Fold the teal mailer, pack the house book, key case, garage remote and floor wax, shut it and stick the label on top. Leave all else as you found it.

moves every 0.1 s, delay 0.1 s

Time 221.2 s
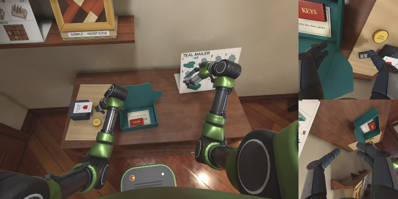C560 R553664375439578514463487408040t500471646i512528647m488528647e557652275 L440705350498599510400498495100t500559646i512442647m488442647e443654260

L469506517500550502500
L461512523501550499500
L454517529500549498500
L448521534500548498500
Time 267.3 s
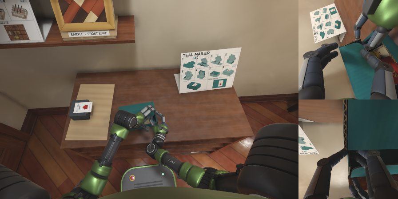C560 R507713347477511597404511475000t500493644i512508645m488506645e556655246 L499695340563550560464587465055t500539646i512467647m488467647e436655234

L503490486498500503500t500499500
L504484483497500504500
L504480485497500504500t500498500
L504477487497500504500t500497500
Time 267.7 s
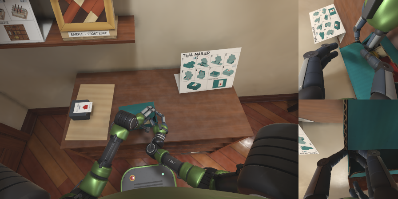C560 R507713347477511597404511475000t500493644i512508645m488506645e556655246 L500693337562552559462585464055t500539646i512467647m488467647e435655233

L500479492497497504500t500496500
L495485497496491504500
L490491501495485504500t500497500
L487494503494482505500
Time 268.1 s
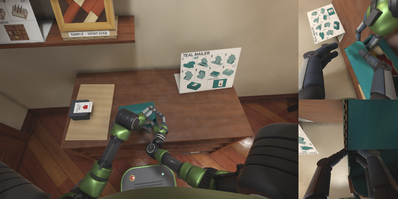C560 R507713347477511597404511475000t500493644i512508645m488506645e556655246 L500687334557558558460582459051t500535646i512467647m488467647e435655233

L486495503494481505500
L485496504493481505500
L485496504493481504500t500501500
L486496504493481503500
